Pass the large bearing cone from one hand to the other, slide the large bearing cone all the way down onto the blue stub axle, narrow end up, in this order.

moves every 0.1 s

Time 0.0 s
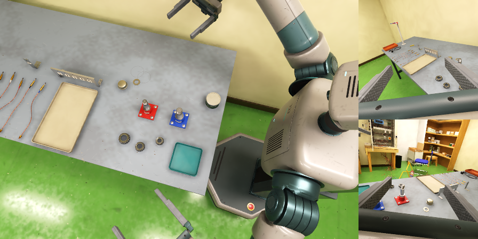C570 R499673410427516433432500574128e548596401 L471656240433521571574509567128e536717159

R501499500 L501499500
R497501500 L498503504499500499500
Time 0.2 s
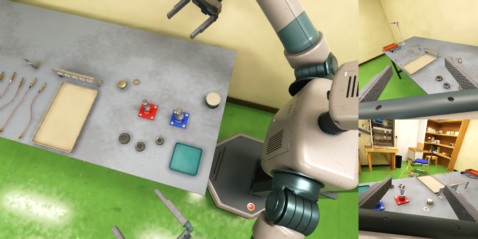C570 R500673410427516433432500574128e548596401 L472656240433521571574509567128e536717159

R490503500501500499494 L493510510498500498494
R479508500502499498500 L484521519497501497500
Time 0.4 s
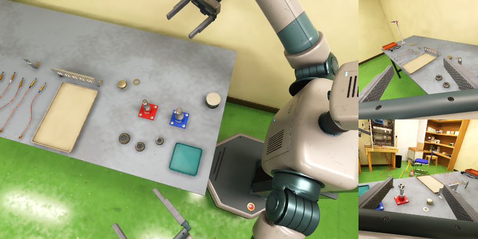C570 R498673409427516433432500574122e547597401 L470658242433523571574509567122e536716158

R468512499504499496496 L476532528495501495495
R459515498505498495500 L471541535494502494500
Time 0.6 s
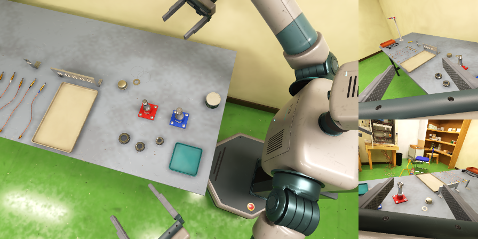C570 R492675409428519433432500573118e545598399 L466663246435527571575509566117e535716159

R452517498506498495495 L469547540493502492495
R449518498506498495500 L469549542492501492500
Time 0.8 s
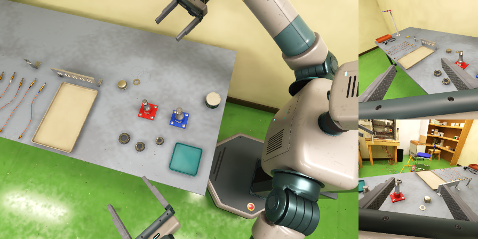C570 R484678409430524432430500572113e541601396 L460671253437532571576508564112e533715159

R447519499506499494496 L471551543492501492496
R447519499506499494500 L473551544492501492500
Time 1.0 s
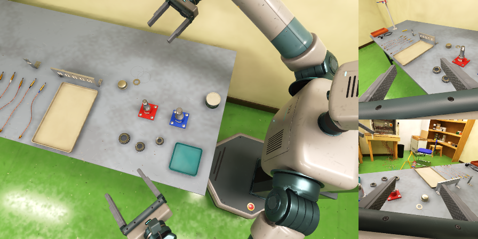C570 R475682409432529432430500571109e537604394 L455680260439539569577507564108e528713161

R446519499506499494495e472531480 L476552545492502492494
R447519499506499495500e470536479 L478552546492502492500
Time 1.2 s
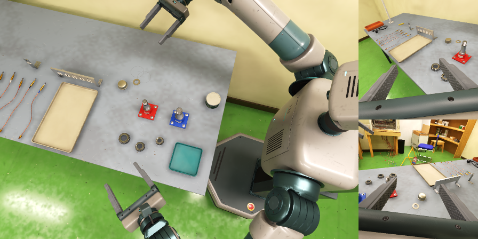C570 R466685408434533433429500570104e533608391 L451688267442544568578506563102e523714164

R447519498506499495496e469542477 L480552547492502491495e466517544
R447519498506499495500e472543481 L483552548492502491500
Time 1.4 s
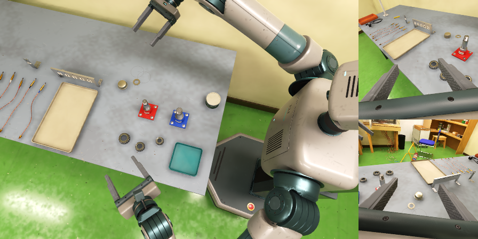C570 R458688408436537433428500569100e528614387 L447697274445550567579505562097e518716170

R447519498506499494495e474546484 L486552549491502491495
R447519499506499494500e479546490 L488553549491502492500
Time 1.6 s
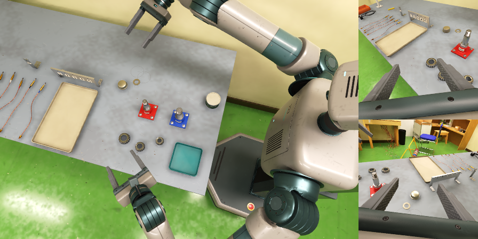C570 R449691407438542434427500568095e524621384 L444706282449556565580503560092e513719178

R447518498506499495496e481550495 L490552550491502492495
R449518499506499495500e487548502 L493552549492502492500
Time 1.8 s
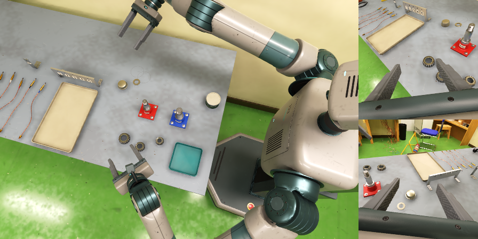C570 R440694407440546435426500568091e521629383 L442715290452562563581503559087e509722186

R453516498506499496500e489548507 L496550548492501491500
R462513499505499497500e494542509 L498542541493501493500
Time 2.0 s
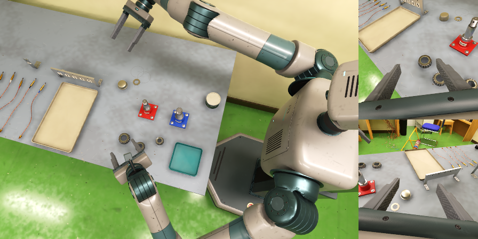C570 R432697407443550435425500567091e519636384 L441723298456567560581501559087e506725194

R472510499503500498500e497533512 L500532532494501494500
R483506500502500499500 L501520520
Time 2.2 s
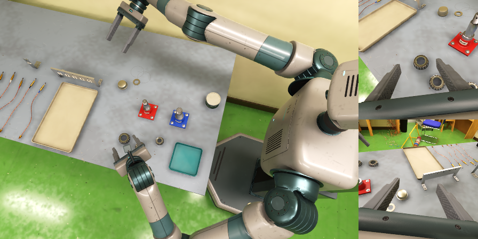C570 R427699406444552436425501566091e518642385 L441728303458570558582500558087e504727200

R492502500 L501510510498500498497
L501503504500500500497
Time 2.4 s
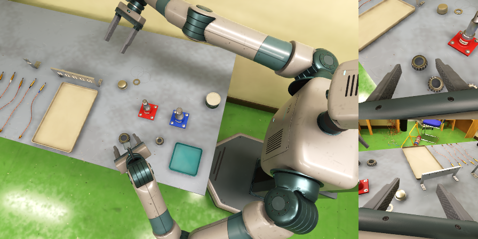C570 R426699406444553436425500566091e518644386 L441730304459571557582500558084e503727203

L501500501500500500500
hold
hold
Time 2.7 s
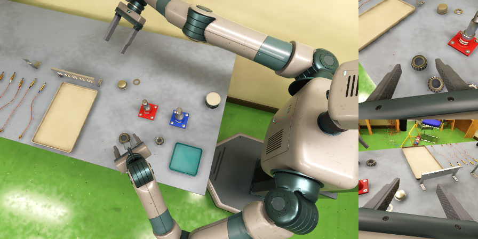C570 R426699406444553436425500566091e518644386 L441730305459571558582500558084e503728203

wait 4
L501498500
R503498500 L502498500
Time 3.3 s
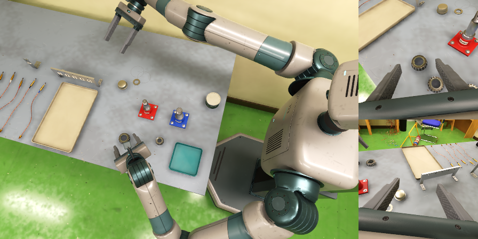C570 R426700406444553436425500566091e518644386 L441730305459571558582500558084e503728203

hold
hold
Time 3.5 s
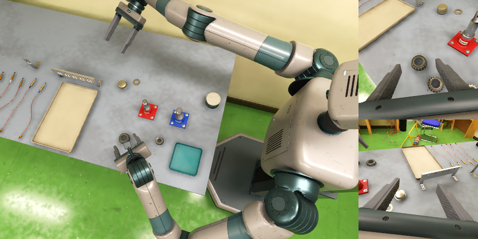C570 R426699406444553436425500566091e518644386 L441730305459571558582500558084e503727203

hold
hold
Re500508501
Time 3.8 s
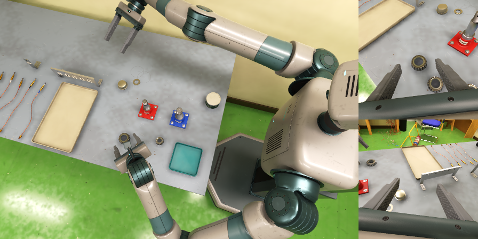C570 R426699406444553436425500566091e518644386 L441730305459571558582500558084e503728203

Re498514497
Re496521495
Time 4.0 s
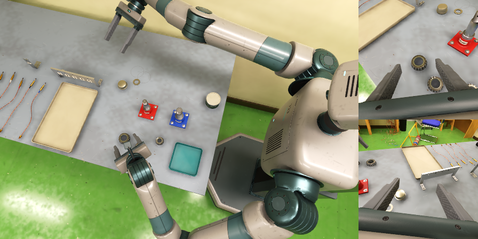C570 R426699407444553437425500566091e518645385 L441730305459571558582500558084e503728203

Re495527493 L501498500
R501499499500500500500e495529495
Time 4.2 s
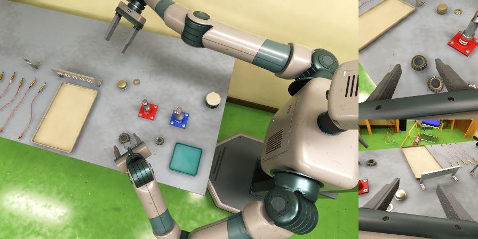C570 R426699407444553437425500566091e517648384 L441730305459571558582500558084e503728203

Re497528495
Re498528497
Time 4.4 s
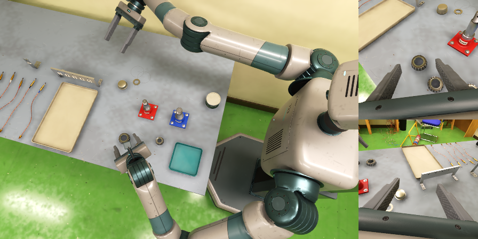C570 R426699407444553437425500567091e516652382 L441730305459571558582500558084e503727203

Re499527499
Re500528501 Le500501502
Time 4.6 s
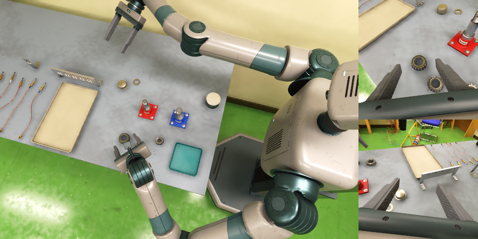C570 R426699407444554437425500567091e515656381 L441730305459571558582500558084e503728203

Re500528502
Re502528504 Le500500503
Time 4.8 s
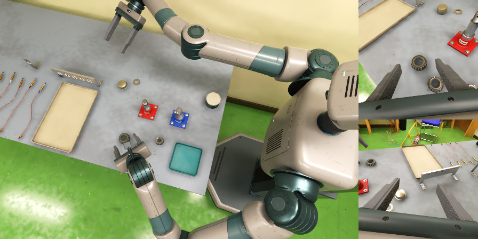C570 R426699407444553437425500567091e515660381 L441730305459571558582500558084e503728203

Re503529506
Re504530508
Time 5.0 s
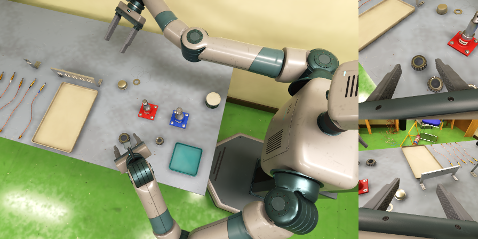C570 R426699407444554437425500567091e515664381 L441730305459571558582500558084e503728203

Re505527508
Re506525509
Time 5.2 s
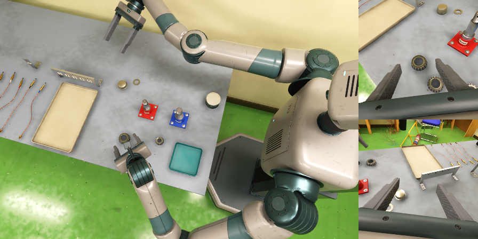C570 R426699406444554437425500567091e516669381 L441730305459571558582500558084e503728203

Re507526511
Re508524512
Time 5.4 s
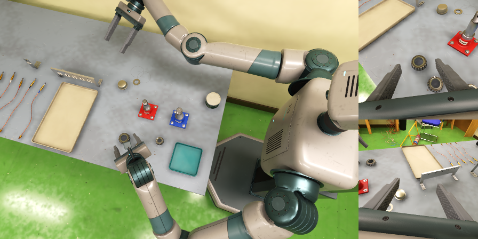C570 R426699407444554437425500567091e517673382 L441730305459571558582500558084e503728203

Re508522514
Re509521515
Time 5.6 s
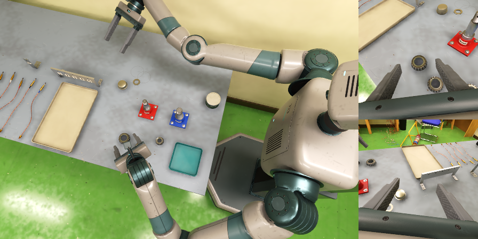C570 R426699406444554437425500567091e518676384 L441730305459571558582500558084e503728203

Re510520515
Re510518515
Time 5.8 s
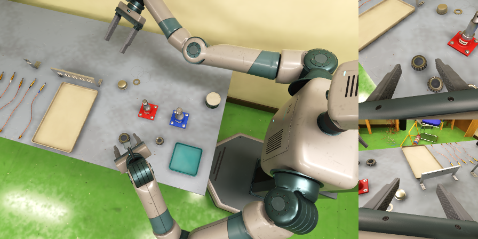C570 R426699406444554437425500567091e519680386 L441730305459571558582500558084e503728203

Re511518518
Re512517519
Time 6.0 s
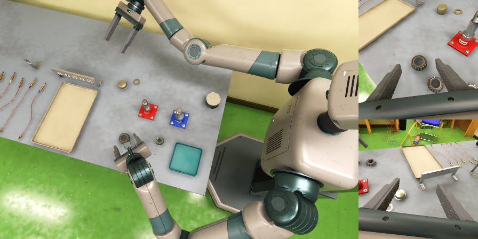C570 R426699406444554437425500567091e520683388 L441730305459571558582500558084e503728203

Re513516520
Re513513520
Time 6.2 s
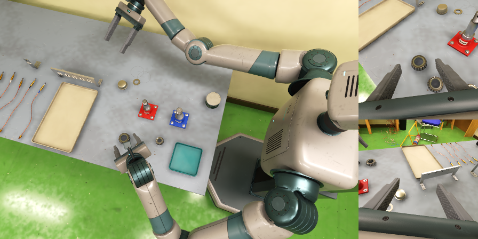C570 R426699406444554437425500567091e522686391 L441730305459571558582500558084e503728203

Re513511521
Re513509521
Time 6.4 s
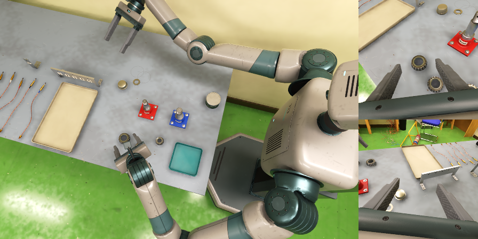C570 R426699407444554437425500567091e524688394 L441730305459571558582500558084e503728203

Re514508522
hold
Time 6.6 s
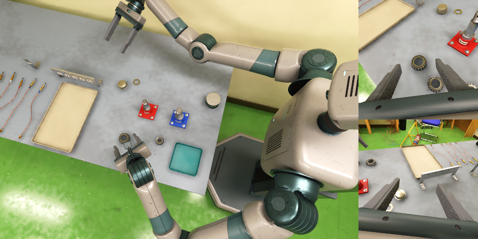C570 R426699406444554437425500567091e526690397 L441730305459571558582500558084e503728203

R502499499
hold
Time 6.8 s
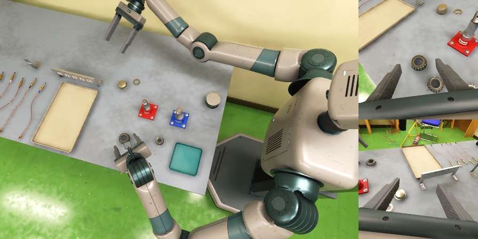C570 R426699407444553437425500567091e527691399 L441730305459571558582500558084e503728203

hold
hold
hold
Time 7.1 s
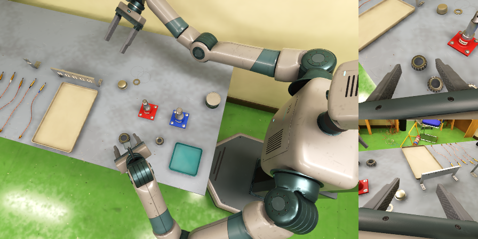C570 R426699406444553437425500566091e527691399 L441730305459571558582500558084e503728203

L498506504500500500497
L495513509
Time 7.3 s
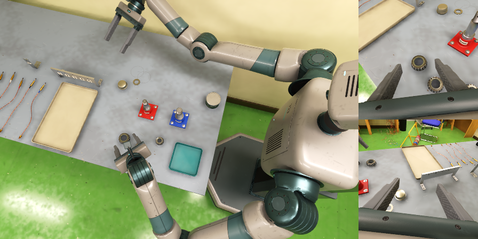C570 R426699406444553437425500566091e527691399 L441731305459571558582500558081e503728203

L490523514500500500494
L488528518500500501492
